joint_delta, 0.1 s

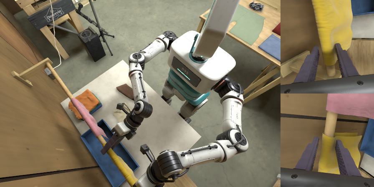R joints 104 -7 -81 53 47 -73 -29, 720 70 459, 85 3 -53, -53 -2 -85, 40. L joints 111 29 -85 54 81 -82 -63, 712 269 459, 57 2 -82, -82 -2 -57, 39. Torso joints 402. Base. Camera 611 214 1152, -24 -35 -91, -78 62 -4

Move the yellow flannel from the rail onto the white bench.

R498503500501499505497497 L498499499499497501502497 B500500500
